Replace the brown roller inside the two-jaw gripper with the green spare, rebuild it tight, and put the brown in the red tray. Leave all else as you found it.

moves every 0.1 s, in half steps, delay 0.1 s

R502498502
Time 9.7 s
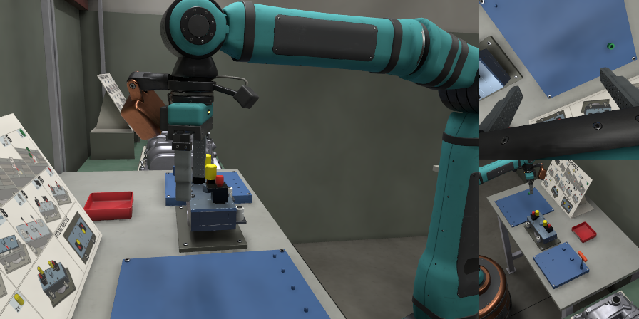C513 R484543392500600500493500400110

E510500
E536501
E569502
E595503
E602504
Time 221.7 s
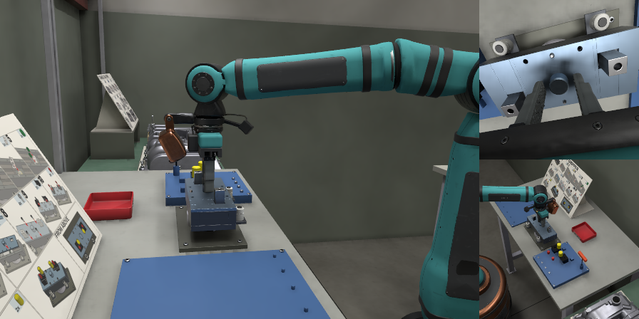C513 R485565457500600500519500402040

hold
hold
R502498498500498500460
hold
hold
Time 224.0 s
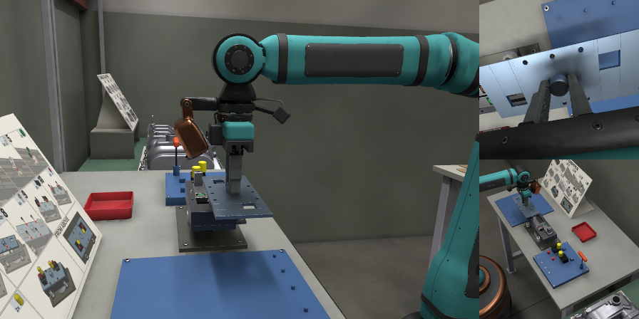C513 R501553413500600501520501402025

R534552415
R529576428
R528592434
R524588444
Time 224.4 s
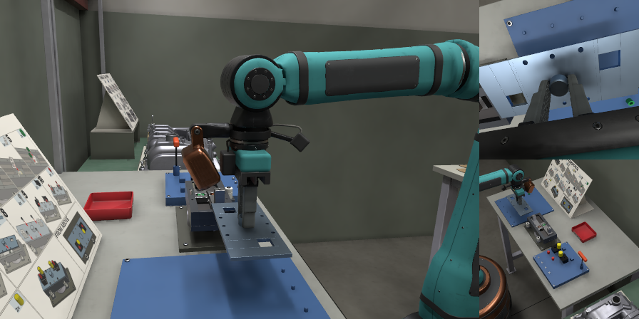C513 R507568398500600500520500402025

R519570457
R511540476
hold
hold
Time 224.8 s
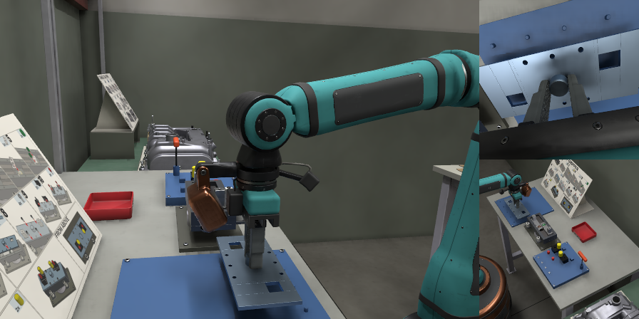C513 R509575393500600500520500402025

hold
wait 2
R502516500
R502534500
R502542500
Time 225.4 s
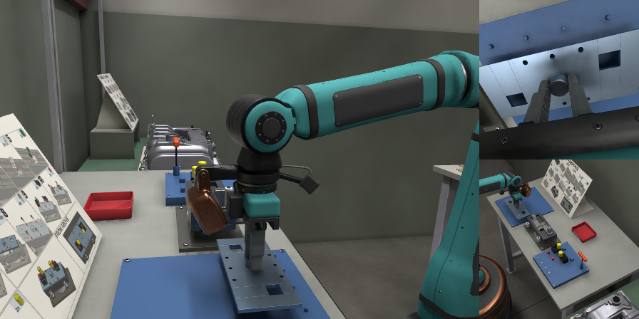C513 R509578393500600500520500402025

R500532500
R502516500
hold
hold
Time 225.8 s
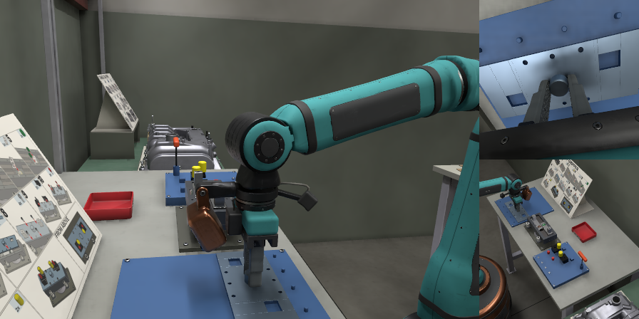C513 R509583393500600500520500402025

hold
hold
hold
R502498502
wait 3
R502500500500500502515
hold
hold
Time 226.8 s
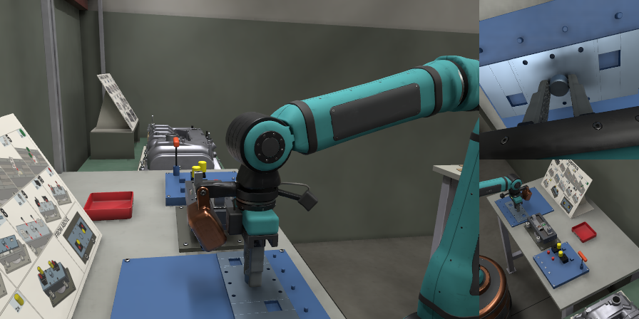C513 R509583394500600500520500402040

hold
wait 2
R502478502
R498456508
R492432527
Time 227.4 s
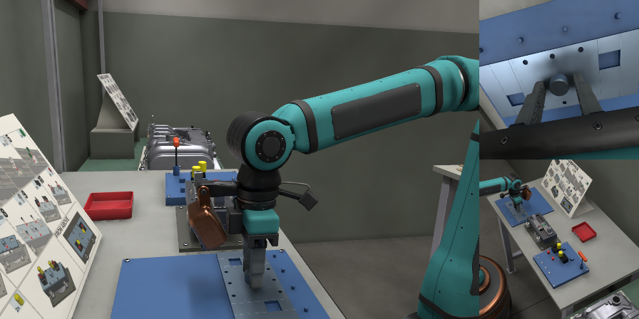C513 R509580394500600500520500402040

R484422550500502500494
R474422574
R469426590
R466432599
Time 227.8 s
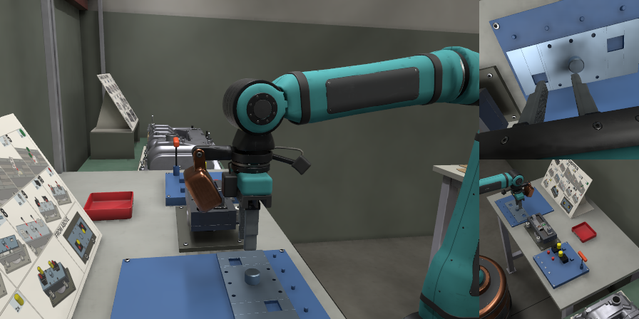C513 R505567405500600499519499402034

R465436603
R465442605
R465446607
R462454609
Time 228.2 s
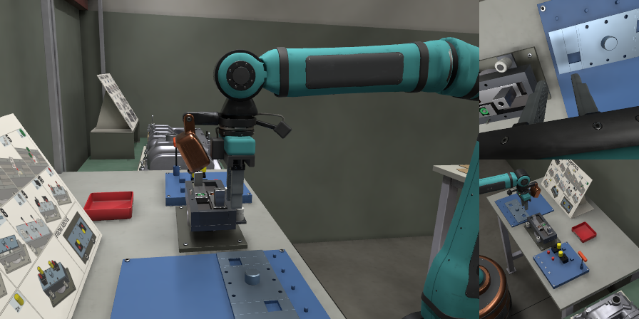C513 R499556423500600499519499402034

R463464605
R470482588
R479496563
R489502535
